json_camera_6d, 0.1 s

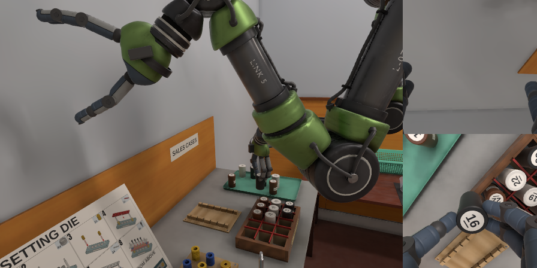R 231 161 1046, 7 96 28, 32 25 -91, 27, tips 0 -22 145, 12 23 146, -12 23 146. L -198 -98 397, -98 19 3, 19 94 27, 126, tips 0 75 145, 12 -74 147, -12 -74 147. Base. Camera 604, -6 -96 -28
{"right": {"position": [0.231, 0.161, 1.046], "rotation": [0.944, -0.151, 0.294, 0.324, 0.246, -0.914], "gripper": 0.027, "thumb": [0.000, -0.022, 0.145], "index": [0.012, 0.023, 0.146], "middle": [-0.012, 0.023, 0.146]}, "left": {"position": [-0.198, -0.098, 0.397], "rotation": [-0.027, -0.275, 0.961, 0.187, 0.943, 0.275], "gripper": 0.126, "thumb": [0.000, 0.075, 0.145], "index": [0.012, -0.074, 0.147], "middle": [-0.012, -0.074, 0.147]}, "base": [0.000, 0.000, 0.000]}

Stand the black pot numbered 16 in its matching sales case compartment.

{"right": {"position": [0.250, 0.180, 0.979], "rotation": [0.944, -0.151, 0.294, 0.323, 0.234, -0.917], "gripper": 0.012, "thumb": [0.000, -0.006, 0.139], "index": [0.012, 0.011, 0.142], "middle": [-0.012, 0.010, 0.142]}, "left": {"position": [-0.198, -0.098, 0.396], "rotation": [-0.027, -0.274, 0.961, 0.188, 0.943, 0.274], "gripper": 0.126, "thumb": [0.000, 0.075, 0.145], "index": [0.012, -0.074, 0.147], "middle": [-0.012, -0.074, 0.147]}, "base": [0.000, 0.000, 0.000]}
